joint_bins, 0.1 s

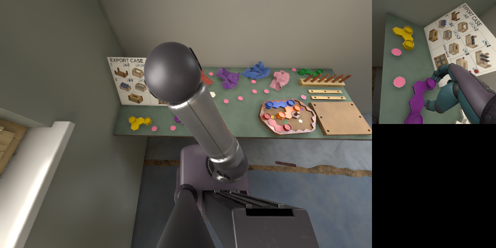R joints -58 37 -42 134 120 41 -135, 381 190 117, 1 -1 -100, 64 77 0, 55, tips 14 12 124, 24 81 125, 6 82 126, -10 41 66, -21 39 60. Torso joints 705. Base. Camera 1 155 798, 41 0 -91, 0 -100 0

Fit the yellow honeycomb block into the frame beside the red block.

126 130 134 119 120 128 133 146 128 128 128 128 128 128 128 128 128 128 128 128 128 128 128 128 128 128 128
